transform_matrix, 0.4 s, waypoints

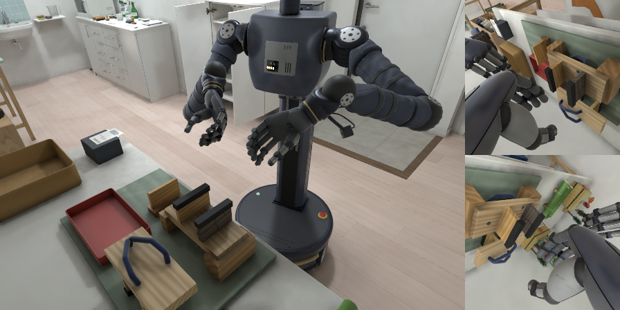R 599 -39 263, 96 -17 -21, 5 89 -45, 37, tips 15 21 124, 21 73 125, 4 73 125, -12 73 122, -28 75 109. L 626 177 264, 90 -17 -41, 35 85 40, 37, tips 15 -21 124, 21 -73 125, 4 -73 125, -12 -74 122, -28 -75 109. Base. Camera 1143 418 661, -70 -44 -55, -50 86 -5
right matrix: -0.265 0.054 0.963 0.599 -0.426 0.889 -0.167 -0.039 -0.865 -0.455 -0.213 0.263; gripper: 0.037; thumb: 0.015 0.021 0.124; index: 0.021 0.073 0.125; middle: 0.004 0.073 0.125; ring: -0.012 0.073 0.122; little: -0.028 0.075 0.109
left matrix: -0.280 0.347 0.895 0.626 0.499 0.849 -0.173 0.177 -0.820 0.398 -0.411 0.264; gripper: 0.037; thumb: 0.015 -0.021 0.124; index: 0.021 -0.073 0.125; middle: 0.004 -0.073 0.125; ring: -0.012 -0.074 0.122; little: -0.028 -0.075 0.109
base: 0.000 0.000 0.000

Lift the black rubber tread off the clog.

right matrix: -0.526 0.218 0.822 0.624 0.040 0.972 -0.232 -0.039 -0.849 -0.089 -0.520 0.216; gripper: 0.036; index: 0.021 0.072 0.126; middle: 0.004 0.072 0.124; little: -0.027 0.075 0.109
left matrix: -0.493 0.308 0.814 0.669 0.234 0.948 -0.217 0.123 -0.838 0.083 -0.539 0.213; thumb: 0.015 -0.021 0.125; index: 0.021 -0.072 0.126; middle: 0.004 -0.072 0.125; ring: -0.012 -0.073 0.122; little: -0.027 -0.075 0.109
base: 0.000 0.000 0.001
